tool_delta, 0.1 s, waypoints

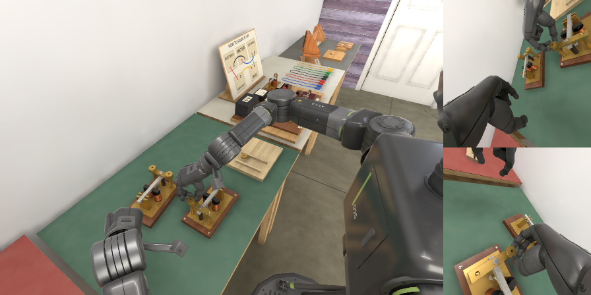R -96 611 450, -1 100 0, -100 -1 -1, 7, tips 15 34 123, 24 63 126, 5 49 120, -10 43 56, -22 42 51. L -225 550 283, -32 94 9, 15 14 -98, 25, tips 15 -19 124, 15 -74 125, 6 -44 75, -10 -40 66, -21 -39 60. Base. Camera 713, 0 66 75, 100 0 0

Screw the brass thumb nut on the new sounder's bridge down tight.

R504500500501501499495t499500500i499500500m500503502r500500500l500500500 L500500500500500500501t500500500i500500500m500500499r500500500l499500500 B500500500
